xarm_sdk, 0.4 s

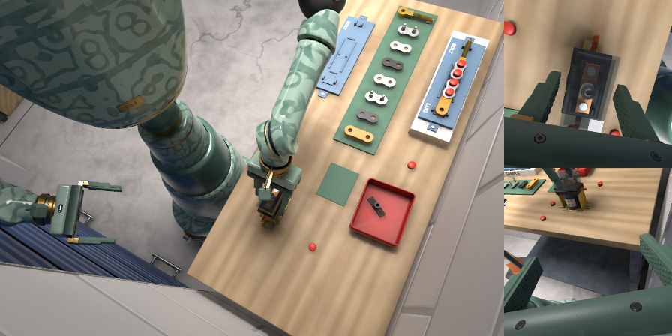R 298 -158 179, 38 82 -42, 90 -43 -3, 110. L 402 191 105, 19 -25 -95, -80 -60 0, 60. Base. Camera 655 156 925, -38 2 -92, 41 90 -15
right.set_servo_cartesian([297.8, -158.1, 178.8, -176.5, -64.8, 61.7])
right.set_gripper_position(850)
left.set_servo_cartesian([402.4, 190.5, 104.6, -179.9, -18.4, -52.8])
left.set_gripper_position(466)
base.move(0.0, 0.0, 0.0)

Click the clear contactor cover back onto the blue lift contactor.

right.set_servo_cartesian([297.7, -158.1, 178.7, -176.6, -64.8, 61.8])
left.set_servo_cartesian([389.1, 191.6, 161.5, -179.9, -18.3, -52.8])
